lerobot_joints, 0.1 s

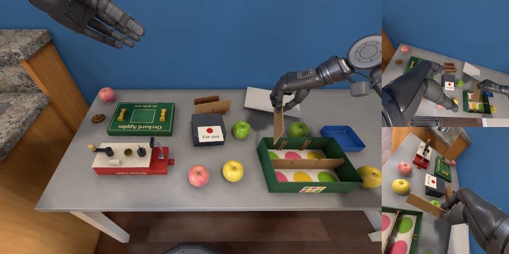R joints 63 55 -40 91 98 -81 -42, 502 -277 200, 7 4 -100, 35 93 6, 0, tips 15 37 125, 24 50 126, 7 51 125, -10 43 56, -22 42 51. L joints 91 42 -39 113 85 -95 111, 433 96 450, 3 -81 -59, -89 -28 35, 96, tips 15 12 123, 21 -106 124, 4 -106 125, -13 -107 122, -28 -104 102. Torso joints 283. Base. Head 0 46. Camera 97 -1 571, 66 0 -75, 0 -100 0
{"right_j1.pos": 62.7, "right_j2.pos": 55.4, "right_j3.pos": -40.5, "right_j4.pos": 90.8, "right_j5.pos": 98.1, "right_j6.pos": -81.4, "right_j7.pos": -42.2, "right_grip.pos": 0, "right_thumb_x.pos": 14.7, "right_thumb_y.pos": 37.4, "right_thumb_z.pos": 124.8, "right_index_x.pos": 24.3, "right_index_y.pos": 50.0, "right_index_z.pos": 125.6, "right_middle_x.pos": 6.6, "right_middle_y.pos": 51.5, "right_middle_z.pos": 125.2, "right_ring_x.pos": -9.9, "right_ring_y.pos": 42.7, "right_ring_z.pos": 56.0, "right_little_x.pos": -21.8, "right_little_y.pos": 42.1, "right_little_z.pos": 50.8, "left_j1.pos": 91.1, "left_j2.pos": 42.1, "left_j3.pos": -38.9, "left_j4.pos": 113.4, "left_j5.pos": 85.4, "left_j6.pos": -95.3, "left_j7.pos": 111.4, "left_grip.pos": 100, "left_thumb_x.pos": 15.0, "left_thumb_y.pos": 12.0, "left_thumb_z.pos": 123.1, "left_index_x.pos": 21.1, "left_index_y.pos": -105.6, "left_index_z.pos": 124.2, "left_middle_x.pos": 4.0, "left_middle_y.pos": -106.2, "left_middle_z.pos": 125.3, "left_ring_x.pos": -12.6, "left_ring_y.pos": -106.9, "left_ring_z.pos": 121.5, "left_little_x.pos": -28.1, "left_little_y.pos": -104.4, "left_little_z.pos": 102.2, "t1.pos": 283.0, "forward.pos": 0.0, "left.pos": 0.0, "turn_left.pos": 0.0, "pan.pos": -0.1, "tilt.pos": 45.7}

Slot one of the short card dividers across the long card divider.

{"right_j1.pos": 60.3, "right_j2.pos": 60.5, "right_j3.pos": -37.3, "right_j4.pos": 91.9, "right_j5.pos": 106.3, "right_j6.pos": -87.6, "right_j7.pos": -53.0, "right_grip.pos": 0, "right_thumb_x.pos": 16.1, "right_thumb_y.pos": 50.3, "right_thumb_z.pos": 120.7, "right_index_x.pos": 22.0, "right_index_y.pos": 42.9, "right_index_z.pos": 122.9, "right_middle_x.pos": 5.3, "right_middle_y.pos": 46.3, "right_middle_z.pos": 121.9, "right_ring_x.pos": -10.0, "right_ring_y.pos": 43.0, "right_ring_z.pos": 55.9, "right_little_x.pos": -21.2, "right_little_y.pos": 41.2, "right_little_z.pos": 51.2, "left_j1.pos": 91.1, "left_j2.pos": 42.1, "left_j3.pos": -39.0, "left_j4.pos": 113.4, "left_j5.pos": 85.3, "left_j6.pos": -95.3, "left_j7.pos": 111.4, "left_grip.pos": 100, "left_thumb_x.pos": 15.0, "left_thumb_y.pos": 12.0, "left_thumb_z.pos": 123.1, "left_index_x.pos": 21.1, "left_index_y.pos": -105.6, "left_index_z.pos": 124.2, "left_middle_x.pos": 4.0, "left_middle_y.pos": -106.2, "left_middle_z.pos": 125.3, "left_ring_x.pos": -12.6, "left_ring_y.pos": -106.9, "left_ring_z.pos": 121.5, "left_little_x.pos": -28.1, "left_little_y.pos": -104.4, "left_little_z.pos": 102.2, "t1.pos": 283.1, "forward.pos": 0.1, "left.pos": -0.2, "turn_left.pos": 0.0, "pan.pos": -0.1, "tilt.pos": 45.8}
